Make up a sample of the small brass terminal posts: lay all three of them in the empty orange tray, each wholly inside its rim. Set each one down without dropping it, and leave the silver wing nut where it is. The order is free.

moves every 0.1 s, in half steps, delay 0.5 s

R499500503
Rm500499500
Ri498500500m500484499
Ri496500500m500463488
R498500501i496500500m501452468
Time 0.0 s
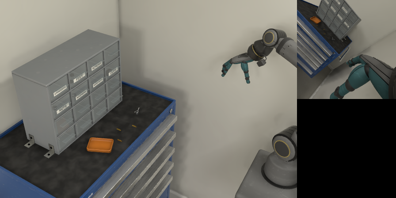C535 R587682546500600500415500552081t513490603i518589604m503590605e647656469

Ri497500500m502463463
Rm502483472
hold
Rm500498494
Rm500499495
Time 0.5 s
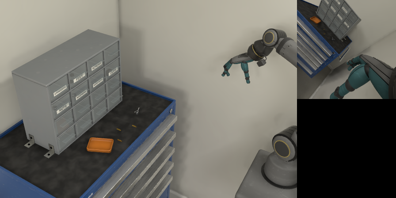C535 R587682546500600500415500552074t513490603i515589604m503564600e647656469

R488502500500496500500t500506501i499495501
R469502497500488500500t500509500i499490498
R440506492500476500500t500512495i500488494
R412510488501466502500t500513488i500487487
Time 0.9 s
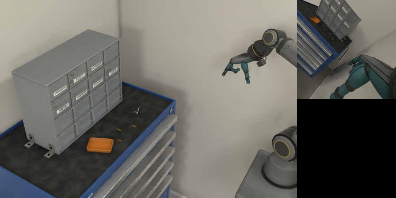C535 R587682546500600500415500552061t513490603i513589604m505537566e648656469

R396514483499458503500t500512487i501489488
R389514483500456504500t500511491i500490493
R388516481500454504500t501511496i501490498
R388518481502454503500t501510498i501489500
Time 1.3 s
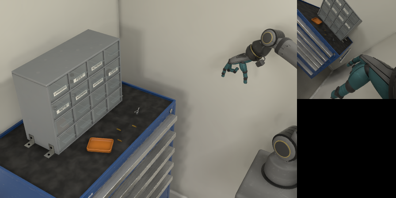C535 R584683545500600500413500549049t513496604i512580604m505536562e647656469

R386520482502454503500t501510499i501495500
R386520482502454503500i501495500
R389522483500456504500t499497500i500498499
R391524482500456504500t500501499i501492497m500500498
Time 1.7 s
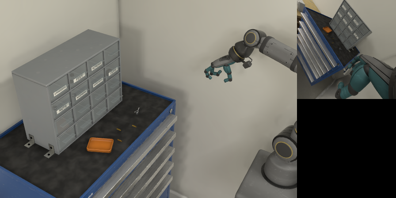C535 R567685542499600500404499527027t513511592i513566592m505536562e643652478

R391526482500456504500t500498500i500498500m500501500
R389528483500454504500t501503500m500500501
R389530483500454504500t500501500i500500501m500500501
R392534483500454504500t501507498i501494498m500500499
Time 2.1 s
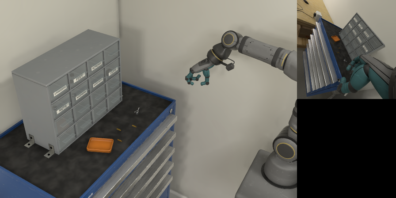C535 R547688539498600501400498499013t514522590i514558592m505536562e634650488

R393536482502456503500t500502500i500501500m500501500
R396538483502456503500m500500501
R395542481502456503500m500500501
R396548483500458504500
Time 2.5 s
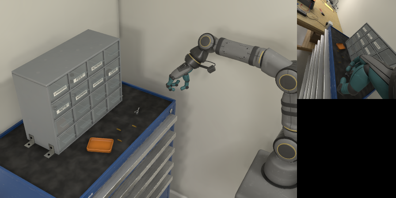C535 R528693535496600500404496472012t514521590i515555591m505536562e619652499

R407550486499468503500
R422548489499482503500
R448536493
R472520495
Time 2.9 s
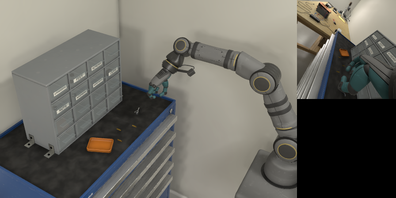C535 R509699532495600499415495447009t514524590i515555591m505537562e602660509

R490506499
hold
hold
hold
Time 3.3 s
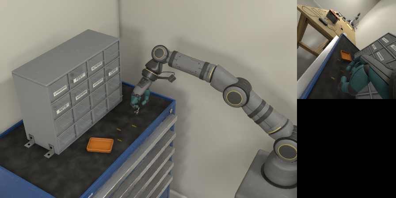C535 R494708529494600498426495432010t514523590i515556591m505537562e583679516

hold
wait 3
R501498502
hold
hold
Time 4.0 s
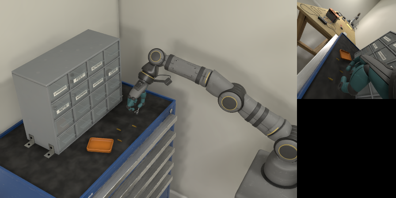C535 R491709529493600498426494433010t514523590i515556591m505537562e579686517

R501500502
R500512500500498500500t500502499i500498499
R497526499502496499500t501504499i501496499m500500498
R493546495502494499500t500501500i500499500m499500500
R492558493503492498500m500500501
R492560493502492499500m500500501
R494548494502494499500
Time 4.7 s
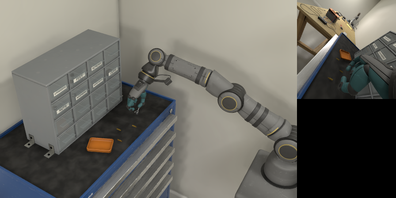C535 R491709529493600498426494433010t514523590i515556591m505537562e579686517

R496530498502496499500t500499500
hold
R500504500
hold
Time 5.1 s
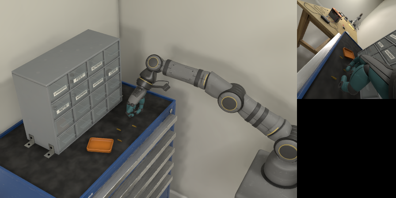C535 R490717528494600499429496430008t514525590i515554591m505536562e579686516

hold
R501500502
hold
hold
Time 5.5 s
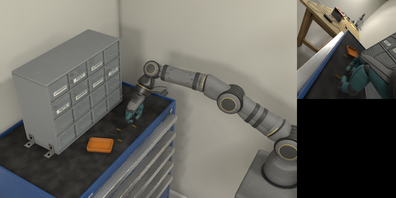C535 R489723527495600500431497428009t514524590i515554591m505536562e578687516

R501516502498502501500
R501532502
R501538502497504499500
R501530502
R501520502
R501512502
hold
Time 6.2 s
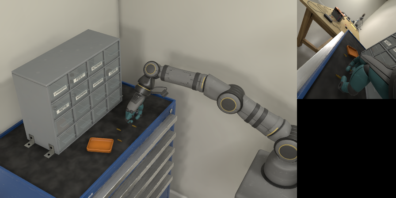C535 R489724527495600500431497428009t514524590i515554591m505536562e578687516

R502502499
hold
hold
hold
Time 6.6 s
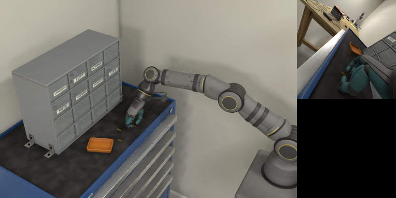C535 R489729527495600499429496429009t514524590i515554591m505536562e579685516

Rt500502500i500498500
Rt500505500i500496500
Ri501495500
Ri501495500
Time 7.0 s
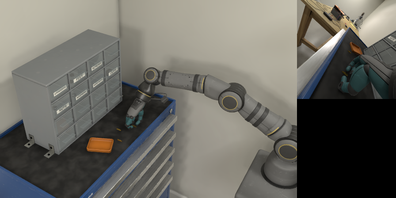C535 R489730527495600499429496429009t514524590i515554591m505536562e579685516

Ri501495500
Ri500496500
Rt500502500i500496500
Rt500503500i500496500
Rt500504500i500496500
Rt500504500
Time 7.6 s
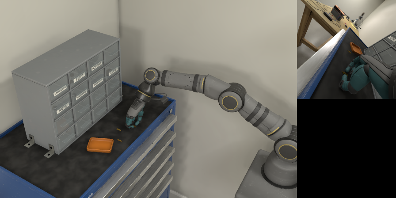C535 R489730527495600499429496429002t514528590i515550591m505536562e579685516

Rt500500499i500499499
Rt501502498i501497498m500500498
Rm500500497
Rt501503499i501496498
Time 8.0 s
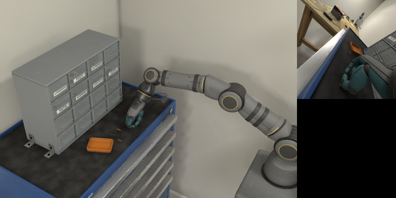C535 R489730527495600499429496429000t514530590i516545591m505536562e579685516

Rm500500497
Rm500500497
hold
hold
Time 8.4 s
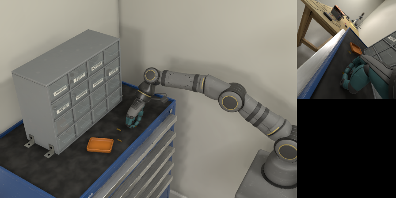C535 R489730527495600499429496429000t514531590i516545591m505536562e579685516

R501492502m500500497
R500482500
R493466495
R483456487501502502500
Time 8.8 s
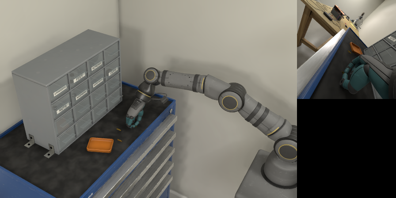C535 R489730527495600499429496429000t515531590i516544591m505537558e579685516

R463452468502514508500
R444454449504528516500
R427464433505538520500
R420476428505542525500
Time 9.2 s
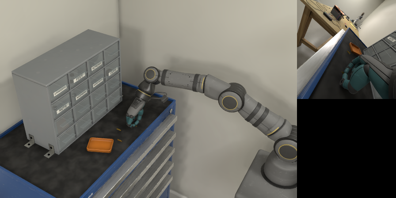C535 R489729527495600499429496429000t515531590i516544591m505537555e579685516

R417490427505542525500
R417498427505542525500
R417510427505542525500
R418518429505540525500
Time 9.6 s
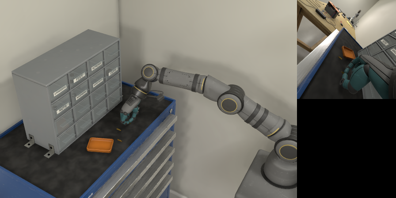C535 R482721521490600501423493437000t515531590i516544591m505537554e578685513

R429526439505532520500
R443528452503522514500
R465522471
R483514487
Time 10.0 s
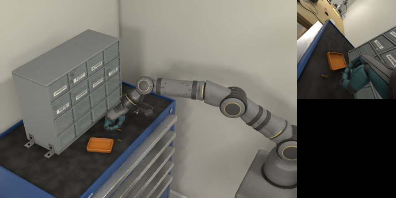C535 R467719509478597508411484457000t515531590i516544591m505537554e577681503

hold
hold
hold
hold
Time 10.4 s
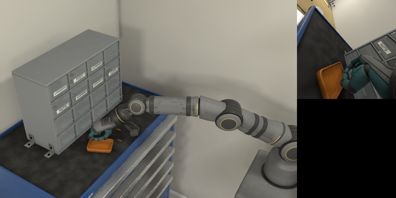C535 R455724498470594515407475473000t515531590i516544591m505537554e572688494

hold
R500508500498500501500
R498518501
R498522501
R499516503
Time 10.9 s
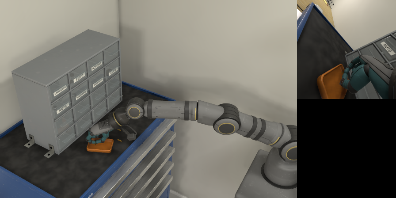C535 R454725497470594516407474474000t515531590i516544591m505537554e570691493

R501506502
hold
hold
Rt500502499m500501500
Rt500501500i500499500m500501500
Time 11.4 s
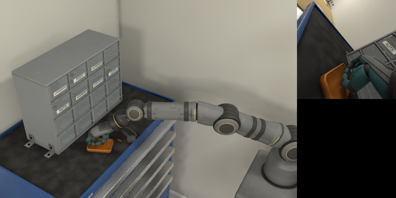C535 R454727497469594515407474474000t515531590i516544591m505537554e570692493

Rt500499500i500501500m500499500
R501496502t500498500i500502500m500499500
R501488502t500497500i500502500
R502478503499498498500t500499500m500500501
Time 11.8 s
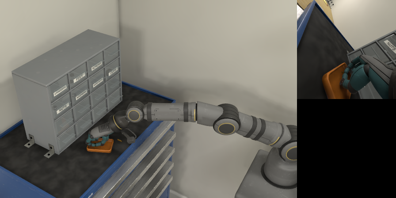C535 R454728497469594515407474474000t515531590i516544591m505537554e570692493

R508464509t500494500i499507500m500500504
R517454522498494497500t499492501i498510500m500500505
R540456551494486490500t499494501m500500505
R562464580492478482500t500497500m500500504
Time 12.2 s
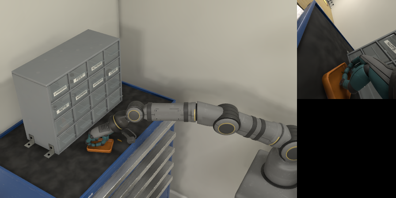C535 R454728497469594515407474474000t515531590i516545591m505536554e570692493

R578484601489472476500
R583502602489470476500i500501500m500501502
R573516587489474481500
R557522569491480484500
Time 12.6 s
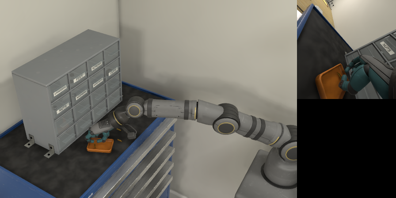C535 R455723498470594514407475473005t515526590i516551592m505536557e570691494

R535518542
R519512521497494495500
hold
R504500502
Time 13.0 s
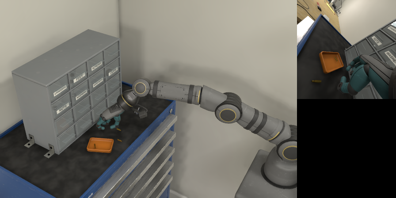C535 R466720513480598506410484461011t515523590i514556592m505536561e574687505

hold
hold
hold
R499516503
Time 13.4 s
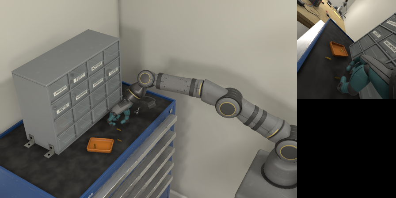C535 R474723522486599500412488453011t515523590i514556592m505537562e576687511

R498532504501500502500
R498538504
R499528503
R501518502
R502512499
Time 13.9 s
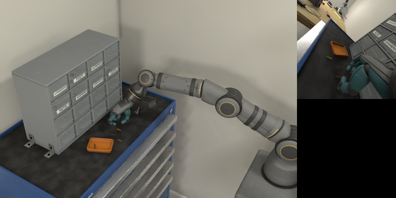C535 R474723522486599500413488453011t515523590i514556592m505537562e576687511

hold
R500502500
hold
Rt500502501i500497500
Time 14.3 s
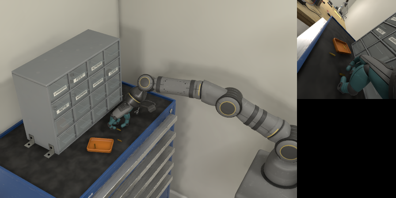C535 R474728522486599500413488453011t515523590i514556592m505537562e576687512

Rt500504501i500495500
hold
Rt500503500i500495500
Rt500502500i500495500
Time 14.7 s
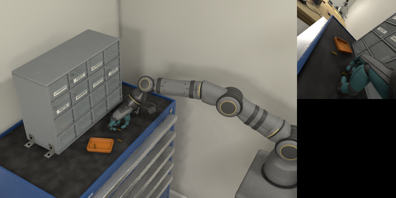C535 R474730522486599500413487453011t514523590i514556592m505537562e576687512

Rt500502500i500495500
Ri501495500
Rt500502500i501495499
Rt500503500i501495499
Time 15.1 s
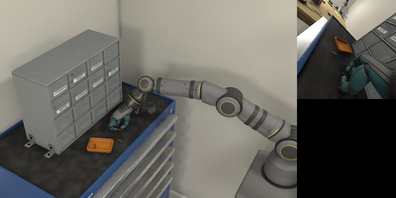C535 R474730522486599500413488453007t514525590i515553592m505537562e576687512

Rt500503500
Rt500504501
Rt501500500i500499500
Rt500502499i500497498m500500499
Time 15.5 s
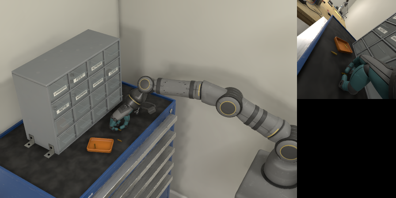C535 R474730522486599500413488453002t514528590i515547592m505537562e576687512

Rt501502498i501496497m500500497
Rt501503498i501495497
R501500502m500500497
Rt500503499m500500497
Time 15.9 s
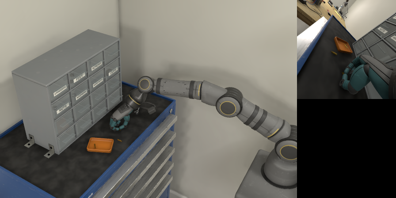C535 R474730522486599500413488453000t514530590i516544592m505537562e576687512

hold
hold
R501492502m500500497
R500484500
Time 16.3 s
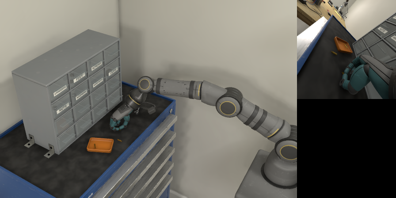C535 R474730522486599500413488453000t515530590i516543591m505537560e576687512

R498470497500504500500
R492462491501508502500
R485458478501520502500
R476462465500534504500
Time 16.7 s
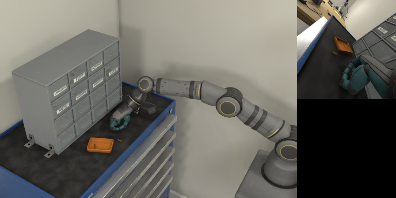C535 R474730522486599500413488453000t515530590i516543591m505537557e576687512

R468470456501544506500
R463480452502548508500
R462490450502546508500
R461498448502546508500
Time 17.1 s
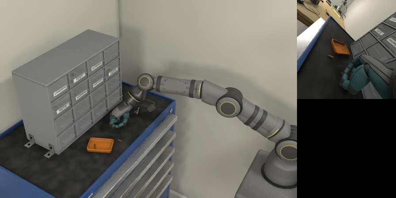C535 R473725521485599501411487455000t515530590i516543591m506537554e576687511

R461506448501546506500
R462512450501546506500
R467518454501538506500
R473522465503528505500
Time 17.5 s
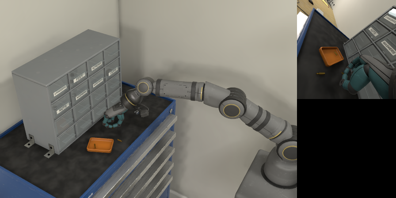C535 R467721514483598506403485479000t515530590i516543591m506537554e576682503

R483520478
R492512491501506502500
hold
R501500502
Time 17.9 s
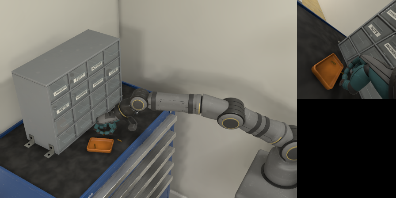C535 R461722505482598511402481506000t515530590i516543591m506537554e573685492

hold
hold
R501498502
hold
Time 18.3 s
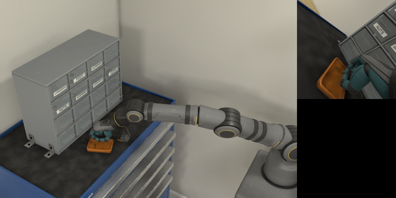C535 R458725501482597514403480515000t515530590i516543591m506537554e570691488

hold
R501508502
R501516502498500501500
R501520502
R501516502
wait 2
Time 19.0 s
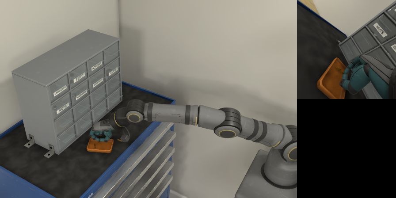C535 R457725501481597514403480515000t515530590i516543591m506537554e570691487

hold
Rt500503499i500497498
R501498502500498500500t500501500i500499500
Rt500499500i500501500
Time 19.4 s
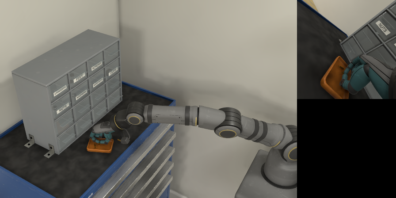C535 R457728501481597513403479515000t515530590i516543591m506537554e570691487

R501494502t500498500
R501488502t500497500i500502500
R503480501t501500500i500501500
R505474502500496500500t500495500i499508500m500499504
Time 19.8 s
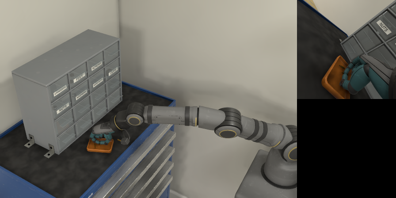C535 R457729501481597513403479515000t515530590i516543591m506537554e570691487

R508470502502490499500t500495501i499509500m500500505
R513472506501476497500t500497500m500500505
R517474509501466497500m500500504
R522480510501458497500t500501500m500500503
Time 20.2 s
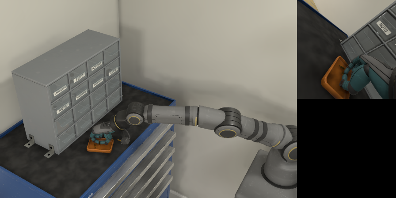C535 R457728501481597513403479514000t514529590i516544591m506537554e570691487

R526484508501456497500
R528490509501456497500
R528492509500456496500m500500501e510488534
R528496509502454495500
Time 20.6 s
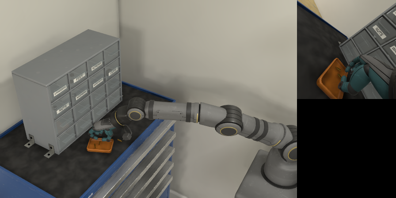C535 R458724501481597513402480508007t515524590i515552592m506537559e571689488

R528496509502454496500
R528500509501454497500
R528500509501456497500
R528502509500456496500
